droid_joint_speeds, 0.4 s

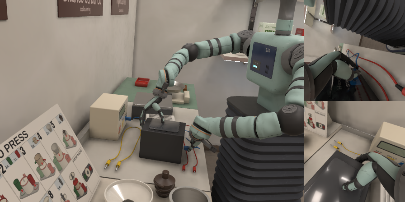R joints 79 20 -84 65 85 -56 113, 553 73 125, -22 55 -80, 88 -24 -40, 73, tips 11 1 104, 18 86 104, 4 88 104. L joints 41 53 -63 92 128 -56 -97, 404 139 42, 29 -31 -90, 55 83 -11, 0, tips 14 -33 104, 14 -53 105, 6 -38 53. Torso joints 306. Base. Camera 760 1120 574, -17 -93 -31, -98 15 8

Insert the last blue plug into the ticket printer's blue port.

[0.00, 0.00, 0.00, 0.02, -0.01, 0.00, 0.02, 0.24, -0.001, -0.005, 0.000, -0.002, -0.007, 0.000, -0.001, -0.014, -0.002, 0.03, -0.03, 0.01, -0.06, 0.02, -0.04, -0.01, 1.00, 0.000, 0.000, 0.000, 0.000, 0.000, 0.000, 0.000, 0.000, 0.000, 0.000, 0.000, 0.000, 0.000]
